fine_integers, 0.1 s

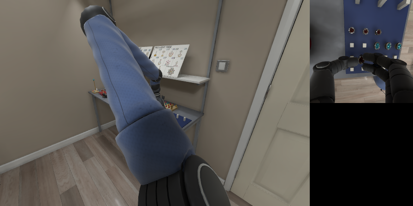R 299 -908 811, -17 -1 -99, -87 47 14, 9, tips 0 -18 159, 15 12 160, -15 14 161. Base. Head -72 22. Camera 81 -97 1284, 28 -88 -39, -95 -31 0
29920,-90813,81087,15479,-25612,-1171,858,0,-1816,15897,1517,1228,16027,-1517,1356,16051,0,0,0,-12595,3897

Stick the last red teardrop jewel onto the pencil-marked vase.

34521,-88324,83015,13952,-24578,-886,0,0,-1541,15782,1517,983,15868,-1517,1010,15858,1,-5,-13,-12579,3901
